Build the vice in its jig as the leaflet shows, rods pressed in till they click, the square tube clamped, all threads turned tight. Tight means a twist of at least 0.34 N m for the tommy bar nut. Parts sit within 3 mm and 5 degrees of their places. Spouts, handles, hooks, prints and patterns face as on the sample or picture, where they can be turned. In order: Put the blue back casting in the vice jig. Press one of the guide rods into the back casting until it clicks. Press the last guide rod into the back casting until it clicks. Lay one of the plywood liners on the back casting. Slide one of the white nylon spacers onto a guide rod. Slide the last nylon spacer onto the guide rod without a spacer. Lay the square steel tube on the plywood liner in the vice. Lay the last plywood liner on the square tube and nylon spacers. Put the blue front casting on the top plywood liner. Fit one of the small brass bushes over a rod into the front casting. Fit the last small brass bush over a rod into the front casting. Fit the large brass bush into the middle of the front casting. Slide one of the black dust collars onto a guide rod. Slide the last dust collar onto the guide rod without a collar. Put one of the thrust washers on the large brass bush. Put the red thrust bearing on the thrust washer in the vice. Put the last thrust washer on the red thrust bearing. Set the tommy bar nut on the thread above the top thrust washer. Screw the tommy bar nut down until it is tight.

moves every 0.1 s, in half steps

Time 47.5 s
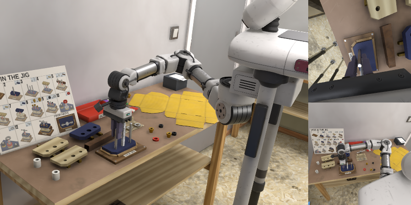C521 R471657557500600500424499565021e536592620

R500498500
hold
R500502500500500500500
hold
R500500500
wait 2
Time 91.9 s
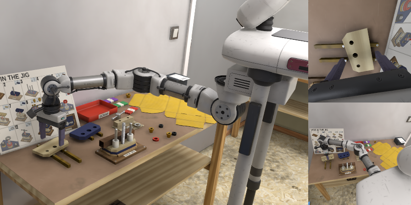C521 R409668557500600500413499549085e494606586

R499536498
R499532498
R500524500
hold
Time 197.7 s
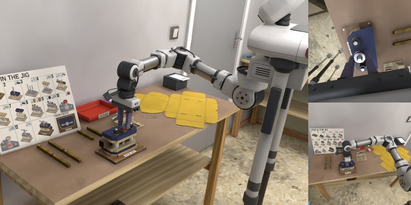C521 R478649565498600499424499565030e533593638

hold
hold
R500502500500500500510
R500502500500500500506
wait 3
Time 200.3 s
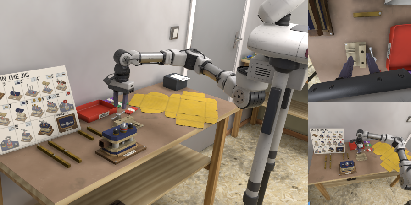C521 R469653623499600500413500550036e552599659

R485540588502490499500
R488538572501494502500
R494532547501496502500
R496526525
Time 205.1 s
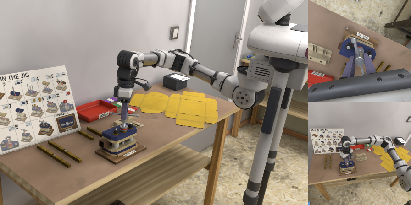C521 R478639565500600500494500400025e531596636

hold
hold
R500504500
R500508500
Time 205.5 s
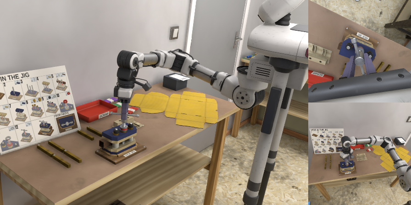C521 R478639565500600500494500400025e531596636

R500510500
R500510500
R500510500
R500500500
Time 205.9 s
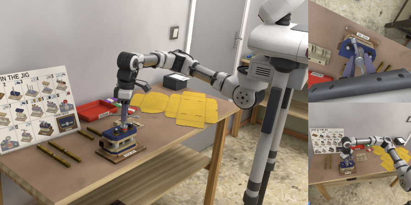C521 R478640565499600500494500400025e531597637

hold
hold
hold
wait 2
R500500500500516500500
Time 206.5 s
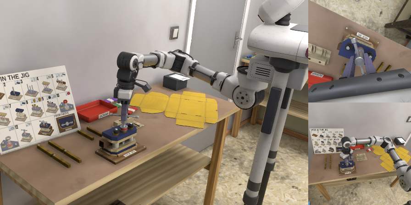C521 R478640565500600500494500400025e531597637

R500502500500532500500
R500502500500552500500
R500502500500568500500
R500502500500586500500
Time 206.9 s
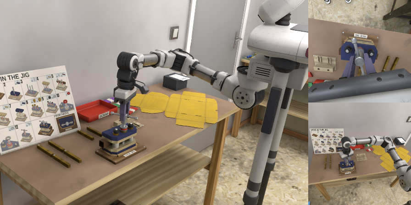C521 R478640565499600500461500408025e531595637

R501502502500600500500
R501502502500608500500
R501502502500606500500
R501502502500594500500
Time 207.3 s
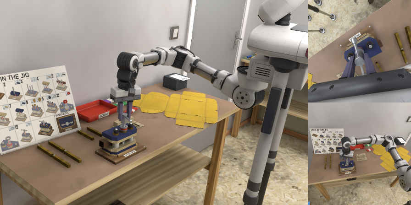C521 R478640565499600500410499457025e532591636

R501502502499580498500
R501502502499562498500
R501502502500546500500
R501502502502524499500
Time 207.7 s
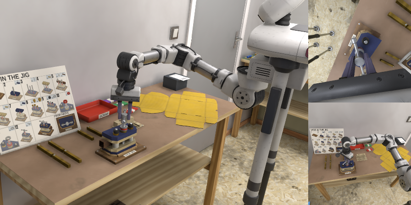C521 R478640565499600499400499503025e533589636

hold
hold
R500500500500500500500
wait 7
R500500500500500500540
R500500500500500500540
R500500500500500500540
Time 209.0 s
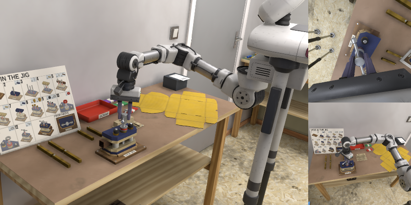C521 R478640565499600500400499506027e533588636

R500500500500500500540
R500500500500500500540
R500500500500500500540
R500500500500500500540
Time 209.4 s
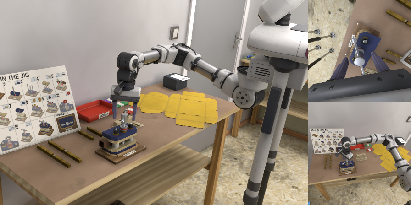C521 R478640565499600500400499506065e533588636

R500500500500500500540
R500500500500500500533
hold
hold
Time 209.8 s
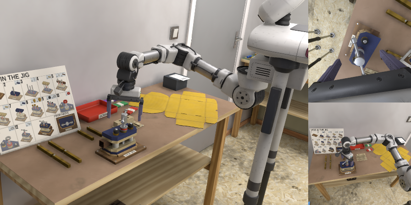C521 R478640565499600500400499506110e533588636

R505500507
R513500519
R527500526
R541500530
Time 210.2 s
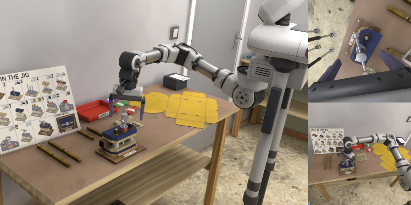C521 R480640568499600500400499506110e536588640

R549500529
R557500528
R563502515
R568502499502502499500
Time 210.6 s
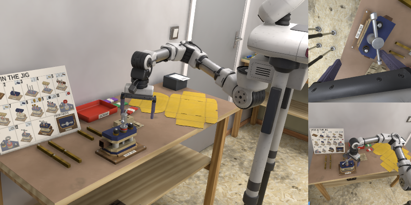C521 R492641573499600499400499506110e543587648

R563502475
R551500454
R528500437
R502502429
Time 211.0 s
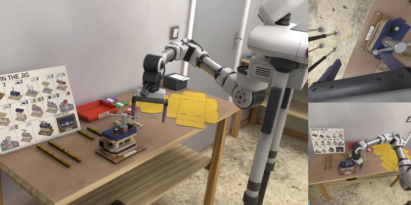C521 R502641565499600500400499508110e542585646

R475502437
R452502449
R437500472498500501500
R429500498
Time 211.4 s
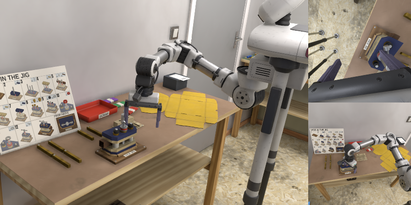C521 R494641555500600500400500508109e534585635

R435500526
R447502547
R474502563500500500500
R498502571
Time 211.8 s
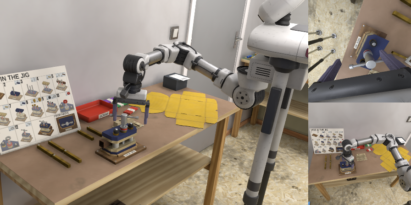C521 R484641562500600500400500508110e534587637

R526502565
R550502550
R565500525500502500500
R570500500
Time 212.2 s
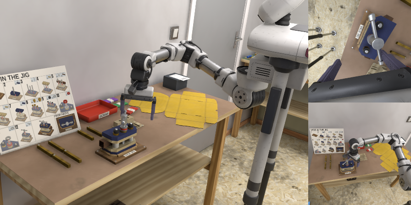C521 R492641573499600500400499508110e543587647

R564502472
R550502450
R525502434
R498500430
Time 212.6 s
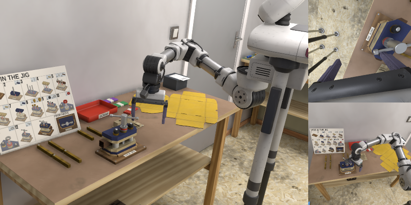C521 R502642564499600500400499509110e542585645

R471500438500500500500
R450500450
R435502475
R430502500
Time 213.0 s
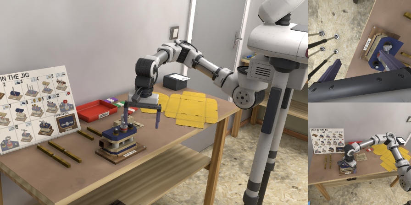C521 R493642554500600500400500509109e534585635

R436502530498500501500
R450502550
R475500565
R502500570
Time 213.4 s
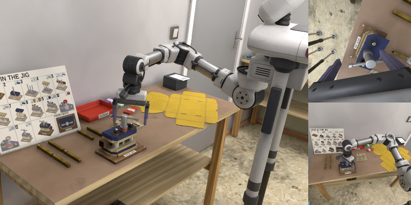C521 R483642563500600499400500509110e535587638

R531502563
R552502549
R566502523502502499500
R571502496
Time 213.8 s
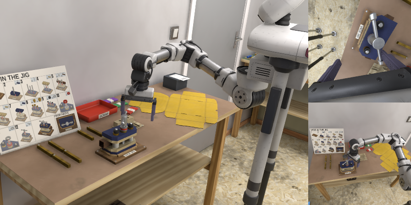C521 R492643573499600500400499509110e543586648

R563502469
R547500449
R520500433
R494500430500502500500
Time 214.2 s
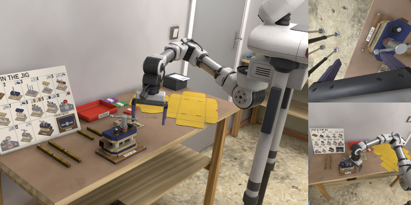C521 R502643563499600500401499510110e541584645

R467502440
R447502453
R435500479
R430500506
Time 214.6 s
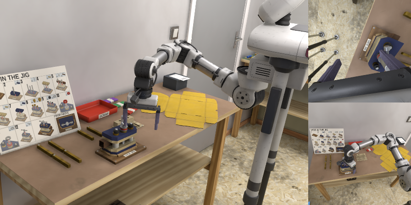C521 R493643554500600500401500511109e533584634

R440500533
R453502553
R480502567
R504502571
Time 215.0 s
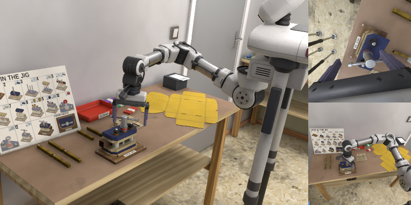C521 R483643563500600500401500511110e535586638

R533502560500502500500
R555502546
R567500520
R569500492
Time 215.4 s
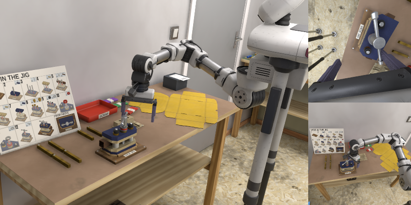C521 R493644572499600500401499511110e543586648

R560502465
R544502446
R518502434
R491500429500500500500
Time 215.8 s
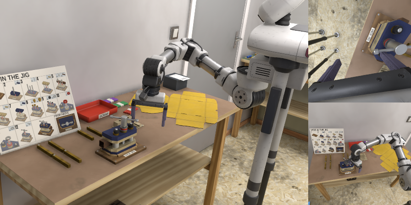C521 R502644563499600500401499512110e541584644

R465500438
R444500457
R432502484
R431502508500500500500
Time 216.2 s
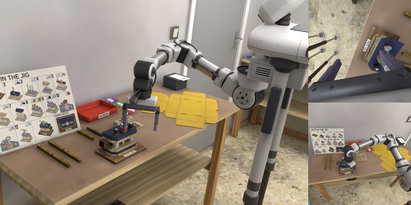C521 R492644554500600500401500512109e533584634

R441500532
R460500549
R479500554
R496502548
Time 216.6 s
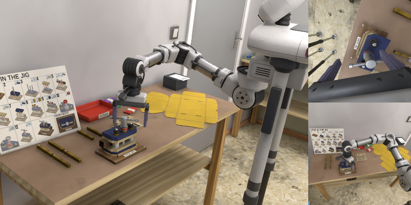C521 R483644562500600500401500512110e534586637

R505502538
R510500526500502500500
R508500516
hold
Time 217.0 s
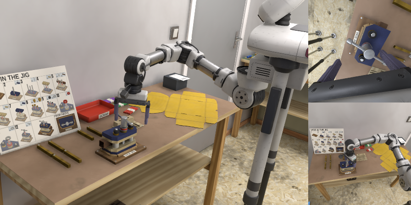C521 R485644568500600500401500513110e538586641

hold
hold
R499486498
R495472498500500500460
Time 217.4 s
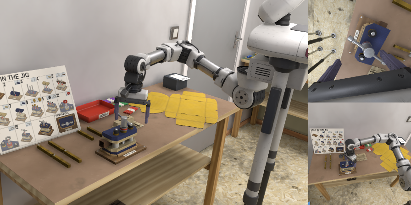C521 R485642568500600500401500513110e538586641

R484462491500502500460
R471464485500502500460
R466478483
R469492486500500500467
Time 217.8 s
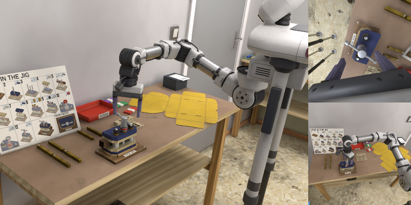C521 R479637565500600500401500514076e535583637

R483500494
hold
hold
R500500500
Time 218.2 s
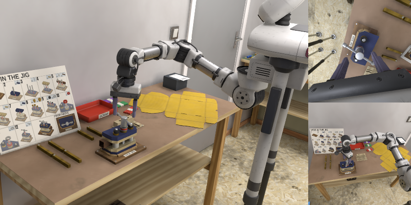C521 R478637565500600500401500514064e534584635

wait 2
R500514500
R500530500
R500536500
R500532500500504500500
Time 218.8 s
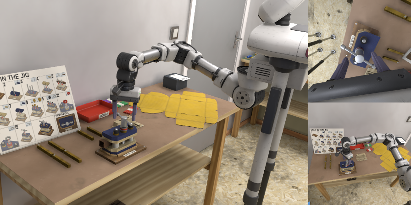C521 R478641565500600500401500514064e534586636

R500520500501520502500
R500508500501538502500
R500500500500556500500
R500500500498568501500
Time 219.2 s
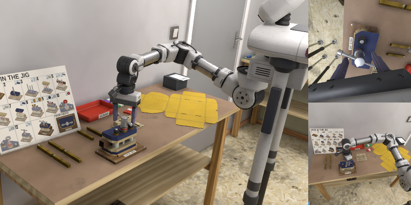C521 R478644565499600500405499531064e534585636

R500500500500572500500
R500500500500572500500
R500500500500572500500e501494497
R500500500500574500500e495518504
